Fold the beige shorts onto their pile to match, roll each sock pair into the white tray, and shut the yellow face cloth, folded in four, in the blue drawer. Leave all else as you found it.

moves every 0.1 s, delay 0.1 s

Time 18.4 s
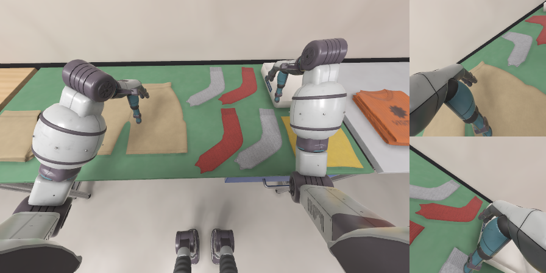C560 R584614385500600499498501600119t521486652i530630654m506630655e596632274 L432614357500600500502500400119t522514652i530370654m506370654e376622252 E499560

hold
E510499
E534496
E568493
E601489
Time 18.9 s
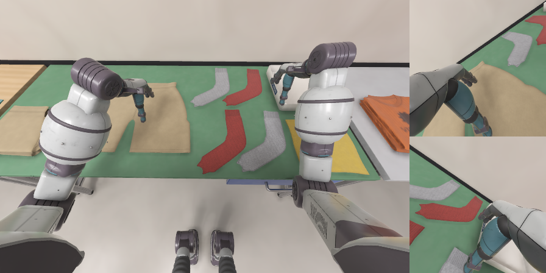C559 R594614378500600499505500600119t521486652i530630654m506630655e599632267 L440614361500600500496500400119t522514652i530370654m506370654e378622261 E502559

E625487
E634486
E627487
E604489
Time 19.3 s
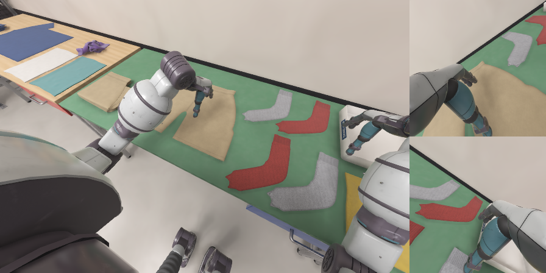C556 R652615315500600500552500585119t521486652i530630654m506630655e602633215 L509615374500600500448500415119t522514652i530370654m506370654e406623316 E531556

E568493
hold
hold
hold
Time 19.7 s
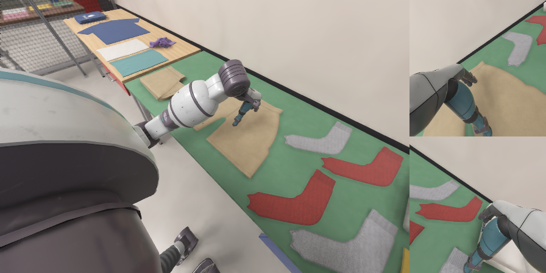C555 R669615267500600500575500566119t521486652i530630654m506630655e593633185 L550616365500600500425500433119t522514652i530370654m506370654e434624340 E548555

hold
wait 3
E490501
E468503
E438506
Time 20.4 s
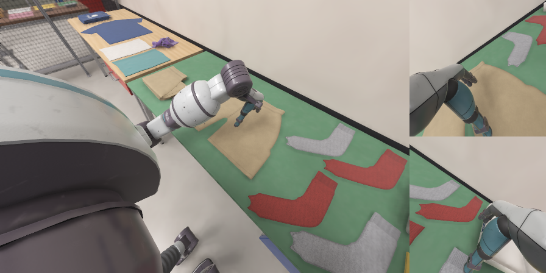C555 R669615266500600500575500566119t521486652i530630654m506630655e593633185 L550616365500600500425500434119t522514652i530370654m506370654e434624340 E548555

E406509
E377512
E354514
E340515
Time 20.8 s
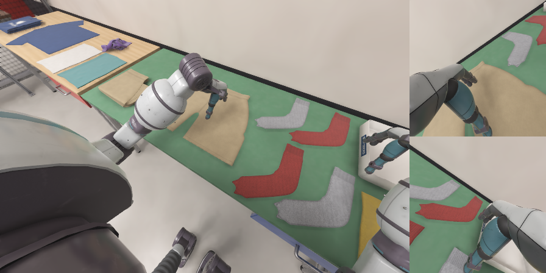C556 R649615319500600500550500587119t521486652i530630654m506630655e603633218 L505615374500600500450500413119t522514652i530370654m506370654e404623313 E530556

E334516
E338516
E350515
E371512
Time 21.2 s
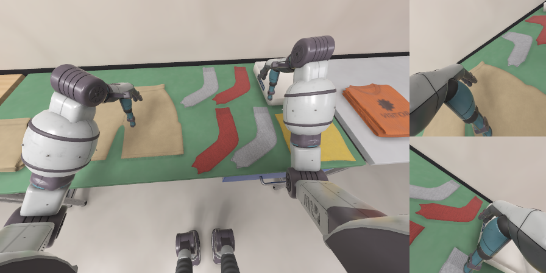C560 R562614395500600500484500599119t521486652i530630654m506630655e590632286 L415614346500600500516500401119t522514652i530370654m506370654e375622235 E491560

E398509
E432506
hold
hold
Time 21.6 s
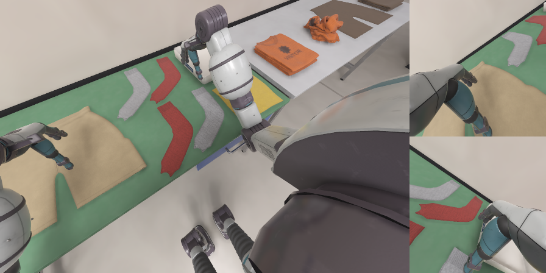C563 R481613406500600500440500580119t521486652i530630654m506630655e555631323 L373613295500600500560500420119t522514652i530370654m506370654e389621177 E463563

hold
hold
hold
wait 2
R500497500 L500497500
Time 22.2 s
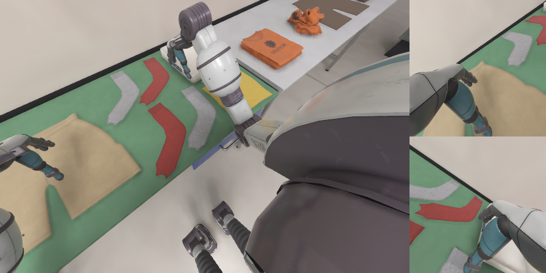C563 R471613404500600500436500577119t521486652i530630654m506630655e551631326 L370613288500600500564500423119t522514652i530370654m506370654e392621171 E460563

R500489501e506488504 L499489501e500491501
R499478501501500501500e511476505 L499479501501500501500e501481500
R499469501e511467506 L499471501e501473500
R500468499e509467505 L501469500e500472501
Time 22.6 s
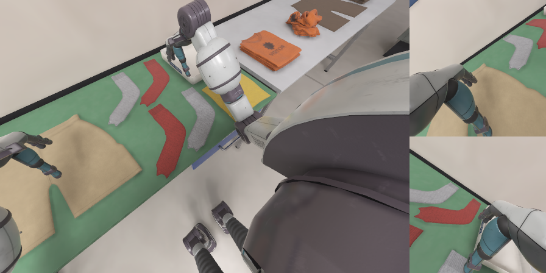C563 R470611406499600501436499577119t521486652i530630654m506630655e551631329 L368612290499600501564501423119t522514652i530370654m506370654e390623174 E460563

R500469500e508467504 L500469500501500500500e501472501
R499475500500500501500e508470500 L500475500e504474498
R500480500e508473496 L500480500e505475497
R501478500e507471497 L500479500e505474497
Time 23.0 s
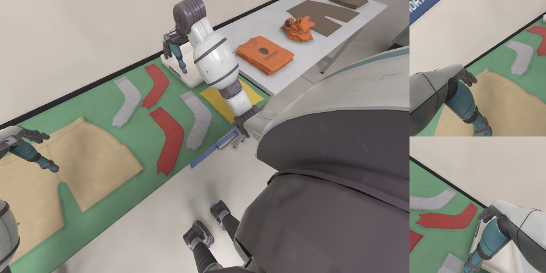C563 R466611411499600501436499577119t521486652i530630654m506630655e551629335 L365611294499600502564502423119t522514652i530370654m506370654e387623178 E460563

R501479500e508470496 L500479500e506474497
R501485500e510471495 L501484499499500500500e508475495
R500494499499500499500e511474492 L501492499e510478493
R501503498e510483493 L501502499499500499500e510487493
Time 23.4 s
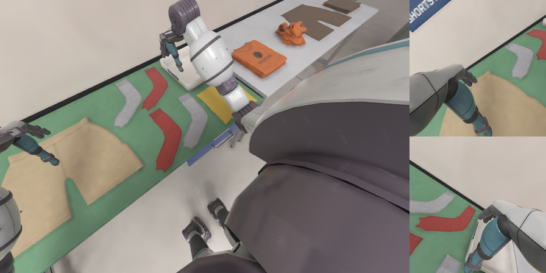C563 R460614418499600501436499577119t521486652i530630654m506630655e548628340 L359615301499600501564502423119t522514652i530370654m506370654e384623184 E460563

R501508498499500499500e507494496 L501507498
L501507499499500499500
hold
hold
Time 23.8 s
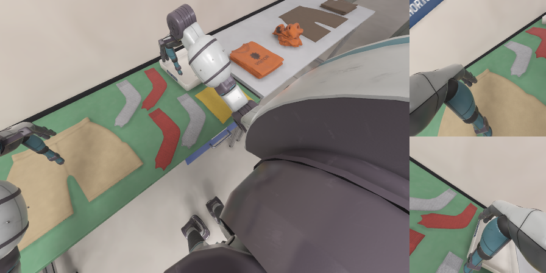C563 R459620419501600499436501577119t521486652i530630654m506630655e549627341 L357620303500600500564500424119t522514652i530370654m506370654e385623184 E460563

hold
R500499500 E512500
E538500
E572500
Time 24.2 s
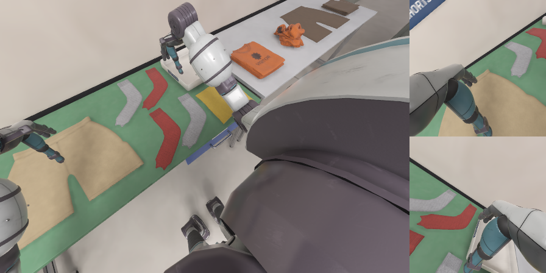C563 R462619421500600499438501578119t521486652i530630654m506630655e551626340 L358619306500600500563500422119t522514652i530370654m506370654e383623187 E461563

E602500
E618500
E616500
E595500
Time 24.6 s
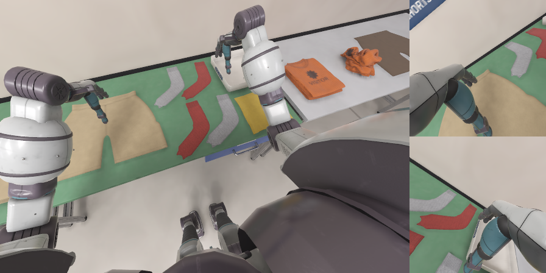C563 R539619421500600499473501596119t521486652i530630654m506630655e589626312 L398619357500600500527500404119t522514652i530370654m506370654e374623237 E484563

E561500
hold
hold
hold
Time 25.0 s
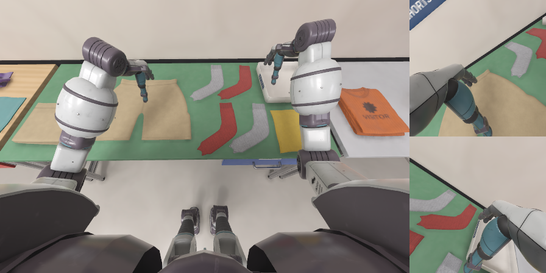C563 R586619404500600499500501600119t521486652i530630654m506630655e606626286 L434619379500600500501500400119t522514652i530370654m506370654e379623271 E500563

hold
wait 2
B500500501
B502502507
B507507519
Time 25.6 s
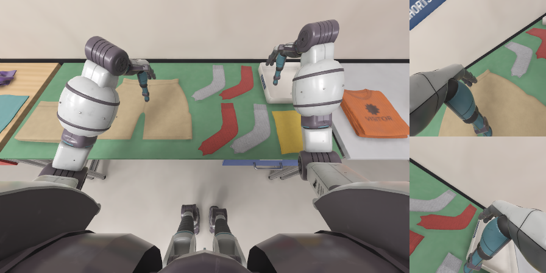C563 R588619404500600500501500600119t521486652i530630654m506630655e606626285 L435619380500600500500500400119t522514652i530370654m506370654e379623272 E500563

B512512533
B516517546
B519521558
B522525567
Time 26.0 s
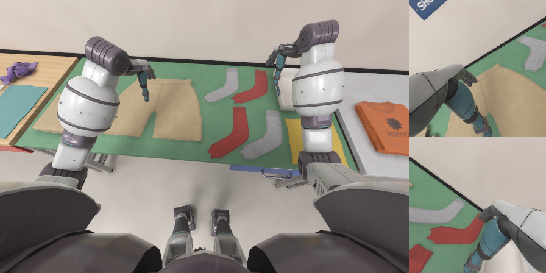C563 R587619404499600500501500600119t521486652i530630654m506630655e608626282 L435619380500600500500500400119t522514652i530370654m506370654e381623273 E500563

B524527573
B525529577
B526529578
B525529577
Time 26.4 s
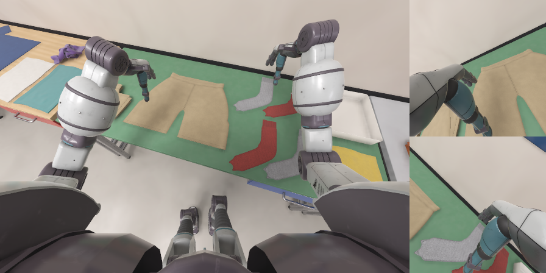C563 R587619404500600499501501600119t521486652i530630654m506630655e609626281 L435619380500600500500500400119t522514652i530370654m506370654e382623274 E500563

B524527572
B521524566
B518520556
B515516545
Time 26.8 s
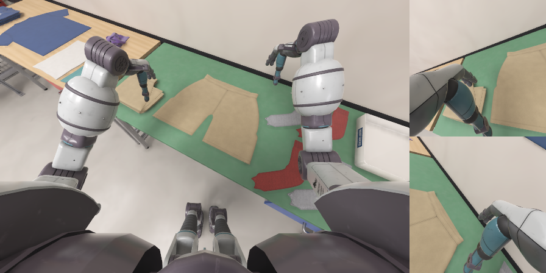C563 R588619404500600499501501600119t521486652i530630654m506630655e609626281 L435620380501600500500500400119t522514652i530370654m506370654e382623273 E500563

B511512532
B506507519
hold
hold
